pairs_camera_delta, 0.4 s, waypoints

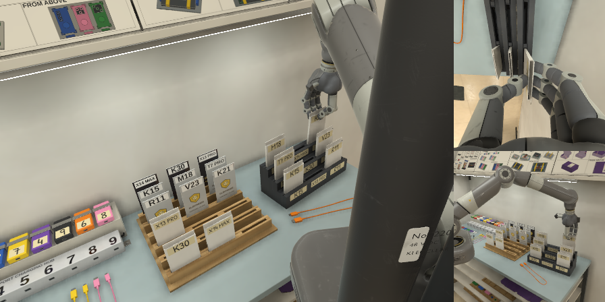R 346 -145 1087, 0 76 65, -58 -53 62, 1, tips 0 -13 176, 30 11 178, 0 11 178, -30 11 178. Camera 735, -11 -84 -53

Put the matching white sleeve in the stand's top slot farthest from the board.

position x=+1 y=+27 z=+22 rotation rx=+0.1 ry=+0.0 rz=+0.0 grip=-1 thumb thumb_x=+0 thumb_y=+21 thumb_z=-11 index index_x=+0 index_y=-12 index_z=-5 middle middle_x=+0 middle_y=-13 middle_z=-6 ring ring_x=+0 ring_y=-11 ring_z=-4
